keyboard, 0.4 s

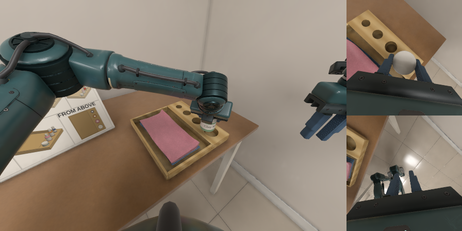R 345 220 214, -1 100 0, 99 1 -15, 26. L 134 286 364, 24 79 57, 92 0 -40, 55. Base. Camera 404, 0 61 79, 100 0 0

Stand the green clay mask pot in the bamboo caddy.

L> d20 f12 w5 e1 x9
